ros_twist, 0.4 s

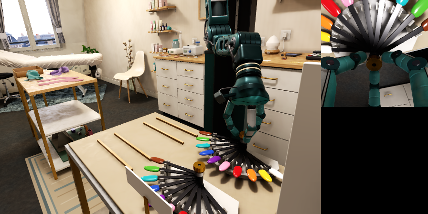R 409 266 91, 1 0 -100, -85 -53 -1, 30, tips 0 -24 153, 20 11 153, -20 11 153. Base. Camera 942 424 377, -71 -61 -35, -63 77 -6

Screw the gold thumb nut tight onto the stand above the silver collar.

twist: {linear: {x: 0.001, y: 0.000, z: 0.000}, angular: {x: 0.00, y: 0.00, z: -0.04}}
gripper: {position: 0.019}
thumb: {thumb_x: 0.000, thumb_y: 0.016, thumb_z: 0.000}
index: {index_x: -0.012, index_y: -0.007, index_z: 0.000}
middle: {middle_x: 0.013, middle_y: -0.007, middle_z: 0.000}
cmd_vel: {linear: {x: 0.000, y: 0.000}, angular: {z: 0.000}}
